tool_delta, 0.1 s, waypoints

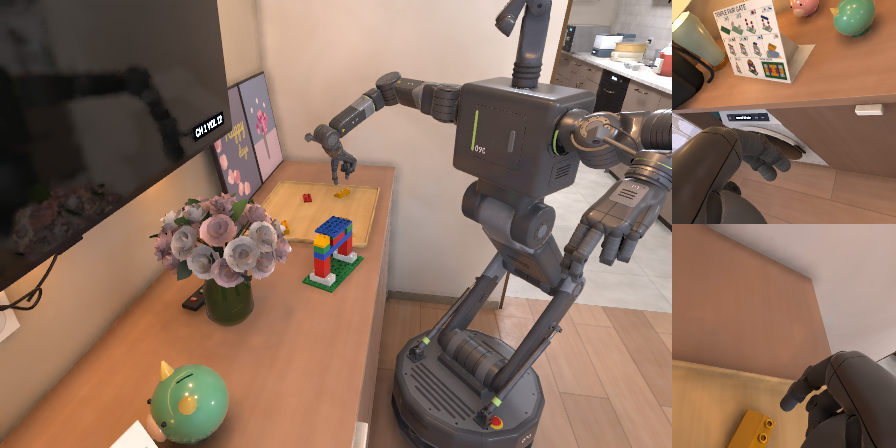R 20 614 1520, 0 100 0, 62 0 78, 34, tips 16 14 124, 16 80 126, 6 45 63, -10 43 56, -22 42 51. L 393 364 548, 0 100 0, 84 0 54, 77, tips 15 0 124, 24 -93 126, 6 -93 125, -10 -40 66, -21 -39 60. Base. Camera 692, 0 47 88, 100 0 0

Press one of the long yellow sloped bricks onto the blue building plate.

R505506518500500505500t500500500i500500500m500500501r500500500l500500500 L500500500500500501501t499501500i500499500m500500500r500500499l500500500 B500500500
